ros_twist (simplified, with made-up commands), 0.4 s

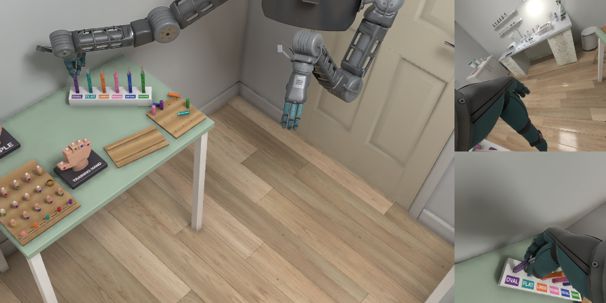R 289 -798 891, 11 0 -99, -99 -3 -11, 6, tips 15 37 124, 23 59 125, 6 58 125, -10 42 56. L 460 -2 1068, 0 0 -100, -100 0 0, 96, tips 15 12 123, 21 -106 124, 4 -106 125, -13 -107 122. Base. Camera 1718 -43 2301, -65 -7 -76, -19 98 7

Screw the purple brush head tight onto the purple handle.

right_twist: {linear: {x: 0.000, y: 0.002, z: 0.000}, angular: {x: 0.02, y: 0.00, z: -0.44}}
right_gripper: {position: 0.000}
right_thumb: {thumb_x: 0.000, thumb_y: 0.000, thumb_z: 0.000}
right_index: {index_x: 0.000, index_y: 0.000, index_z: 0.000}
right_middle: {middle_x: 0.000, middle_y: 0.000, middle_z: 0.000}
right_ring: {ring_x: 0.000, ring_y: 0.000, ring_z: 0.000}
left_twist: {linear: {x: 0.000, y: 0.000, z: 0.000}, angular: {x: 0.00, y: 0.00, z: 0.00}}
left_gripper: {position: 0.096}
left_thumb: {thumb_x: 0.000, thumb_y: 0.000, thumb_z: 0.000}
left_index: {index_x: 0.000, index_y: 0.000, index_z: 0.000}
left_middle: {middle_x: 0.000, middle_y: 0.000, middle_z: 0.000}
left_ring: {ring_x: 0.000, ring_y: 0.000, ring_z: 0.000}
cmd_vel: {linear: {x: 0.000, y: 0.000}, angular: {z: 0.000}}
